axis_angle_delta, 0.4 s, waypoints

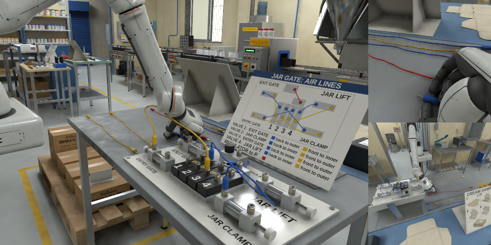R 694 -9 -1, 8 57 -82, 99 -13 1, 11, tips 25 43 155, 25 90 157, 9 62 105, -14 57 94, -30 55 84. Base. Camera -2 -849 390, 63 72 -29, 76 -65 2

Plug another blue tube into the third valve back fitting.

position: -0.1 0.0 -0.2; rotation: 0.09 0.84 -0.53 0.1; gripper: 0.6; thumb: -0.1 0.5 0.0; index: 0.0 -0.5 0.0; middle: 0.0 0.0 0.0; ring: 0.0 0.0 -0.1; little: 0.0 0.0 0.0
base: 0.0 0.0 0.0
